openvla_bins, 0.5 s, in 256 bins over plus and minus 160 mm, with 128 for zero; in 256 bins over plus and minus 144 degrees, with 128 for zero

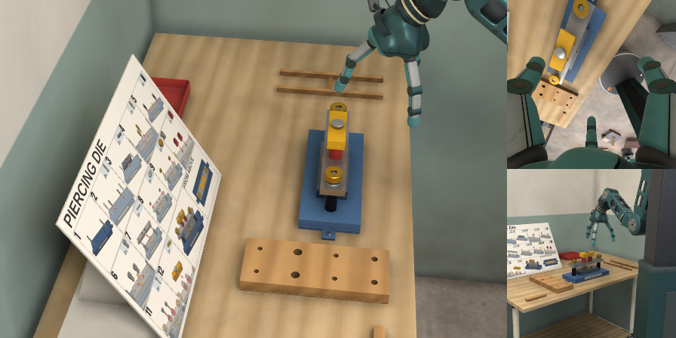R 232 -135 1412, -4 74 68, 99 12 -8, 148, tips 0 -84 152, 72 42 153, -71 41 152. Base. Camera 1849, 0 -76 -66

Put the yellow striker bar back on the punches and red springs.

133 126 125 128 128 128 255 128 128 128 128 128 128 128 128 128 128 128 128
